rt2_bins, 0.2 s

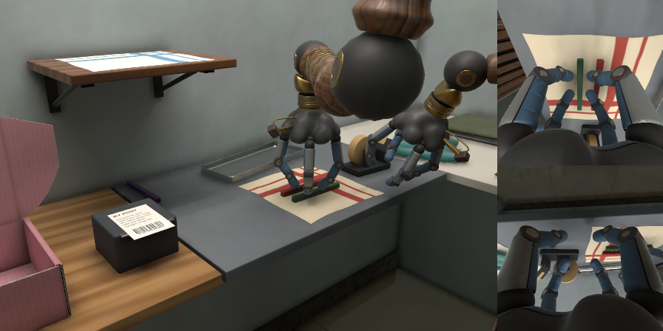R 361 -102 59, 50 4 -86, 61 69 38, 72, tips 0 -46 179, 46 0 179, 0 46 179, -46 0 179. L 452 88 40, 0 0 -100, 71 71 0, 41, tips 0 30 178, 30 0 179, 0 -31 179, -30 0 179. Base. Camera -232 771 432, 75 -56 -34, -60 -80 -1

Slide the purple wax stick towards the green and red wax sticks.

0 128 128 128 128 128 128 161 128 128 128 128 128 128 128 128 128 128 128 128 128 142 142 129 121 128 201 128 128 128 128 128 128 128 128 128 128 128 128 128 128 128
